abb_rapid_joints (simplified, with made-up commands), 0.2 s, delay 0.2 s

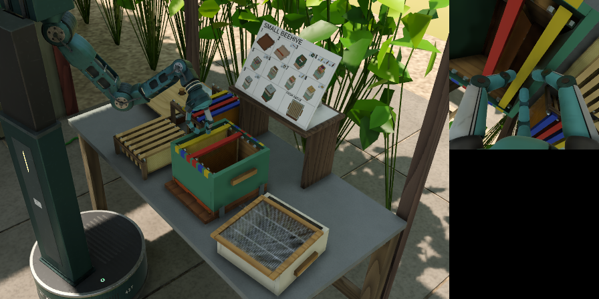R joints 52 28 98 -39 -86 -141, 318 -457 226, -5 -24 -97, 21 94 -25, 33, tips 0 -25 153, 22 12 152, -22 12 153. Torso joints 696. Base. Camera -912 -1509 1360, 63 49 -61, 62 -79 1
MoveAbsJ [51.6,28.3,97.7,-39.0,-85.7,-140.6], v10, fine, tool0;
g_MoveTo 33.4;
Set_thumb [0.0,-25.1,152.9];
Set_index [21.6,12.5,152.5];
Set_middle [-21.6,12.5,152.6];
Set_torso [696.1];
Set_base [0.0,0.0,0.0];

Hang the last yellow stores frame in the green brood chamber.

MoveAbsJ [50.4,28.4,98.1,-39.8,-86.7,-140.1], v40, fine, tool0;
g_MoveTo 33.9;
Set_thumb [0.0,-26.1,152.9];
Set_index [22.8,13.1,152.5];
Set_middle [-22.7,12.7,152.6];
